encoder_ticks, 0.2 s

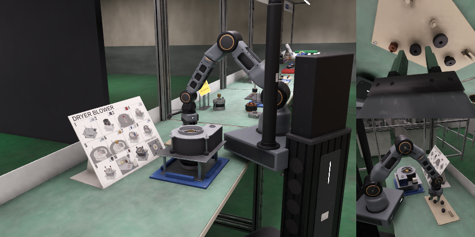R joints -31 36 112 0 33 -46, 423 220 55, 0 0 -100, 97 -23 0, 42. Torso joints 529. Base. Camera -864 1072 550, 82 -50 -26, -53 -85 -3
1694,2453,3317,2049,2420,1526,42,529,0,0,2048

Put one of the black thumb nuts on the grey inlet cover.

1692,2474,3315,2050,2401,1527,42,529,0,0,2048
